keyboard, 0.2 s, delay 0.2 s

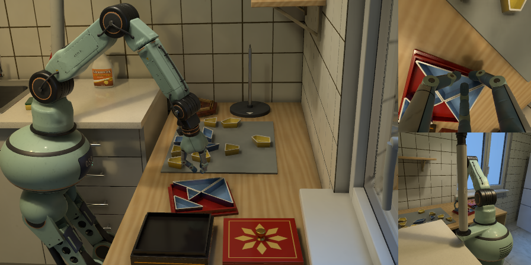R -30 800 1596, 14 98 16, 99 -14 3, 17, tips 0 -16 147, 15 9 147, -14 8 146. Base. Camera 876, -1 38 92, 100 4 0

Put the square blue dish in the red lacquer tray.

> a17 w66 k1 q4 j1
